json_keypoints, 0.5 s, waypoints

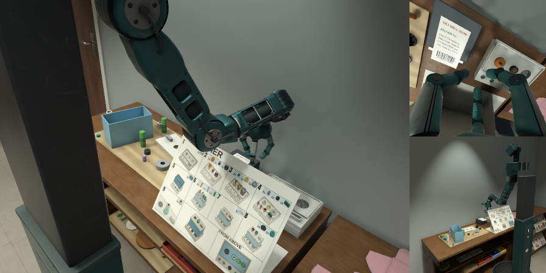R 510 -51 164, 5 -3 -100, -8 -100 2, 38, tips 0 -27 152, 24 14 153, -24 14 152. Base. Camera -245 -473 752, 64 56 -52, 68 -73 5
{"arm": {"points": [504.8, -47.4, 283.7, 512.8, -22.0, 163.1, 507.9, -79.6, 164.5], "thumb": [0.0, -27.1, 152.0], "index": [23.6, 13.6, 152.7], "middle": [-23.7, 13.7, 152.3]}, "base": [0.0, 0.0, 0.000]}

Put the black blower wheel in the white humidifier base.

{"arm": {"points": [484.2, 73.1, 260.6, 475.0, 99.8, 140.4, 502.3, 48.4, 141.0], "index": [23.8, 13.2, 152.7], "middle": [-23.3, 14.2, 152.3]}}
